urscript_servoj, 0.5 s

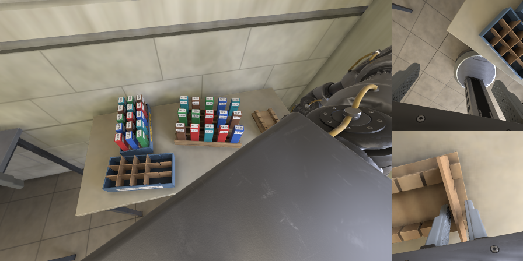R joints 65 86 -133 82 -22 6 -157, 191 -694 885, 0 0 -100, -92 38 0, 22. L joints 127 48 -122 126 -73 18 164, 430 330 1237, 0 0 -100, 0 -100 0, 110. Torso joints 937. Base. Head -35 57. Camera 107 -40 1619, 44 -31 -84, -57 -82 0
servoj([1.1277, 1.4997, -2.3233, 1.4325, -0.3805, 0.1017, -2.7375]) # right
rq_move(203) # right
servoj([2.2164, 0.8356, -2.1288, 2.1982, -1.2802, 0.3055, 2.8589]) # left
rq_move(0) # left
set_torso([0.937])
set_base([0.000, 0.000, 0.0000])
set_head([-0.6050, 1.0008])

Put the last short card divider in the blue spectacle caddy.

servoj([1.1289, 1.5007, -2.3219, 1.4330, -0.3824, 0.1015, -2.7385]) # right
rq_move(255) # right
servoj([2.2159, 0.8349, -2.1289, 2.1974, -1.2801, 0.3056, 2.8586]) # left
